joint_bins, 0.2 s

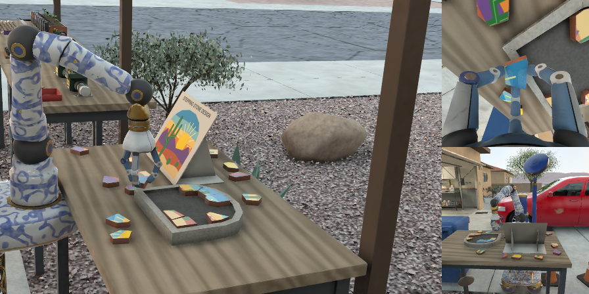R joints -58 -17 -91 117 -18 63 35, 317 -241 84, 2 1 -100, 49 -87 1, 38, tips 0 -27 146, 25 14 146, -21 13 145. Torso joints 415. Base. Camera -161 -1830 709, 40 87 -30, 92 -40 6

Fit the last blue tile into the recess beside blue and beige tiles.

95 117 102 114 117 132 133 42 128 128 128 128 128 128 128 128 128 128 128 128 128
